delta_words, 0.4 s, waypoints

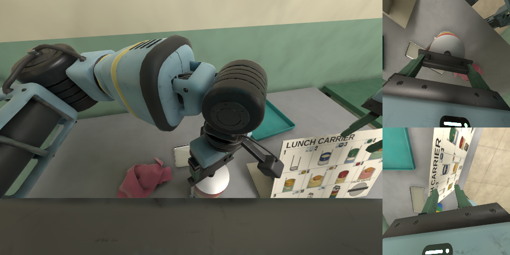R 400 253 165, 0 100 0, 55 0 -83, 40. L 56 311 129, 0 100 0, -85 0 -53, 99. Base. Head 0 52. Camera 572, 0 78 62, 100 0 0

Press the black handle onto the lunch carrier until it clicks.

R right 0 tipaway 0 L near 1 cw 1 open 11 B500500500 E499500
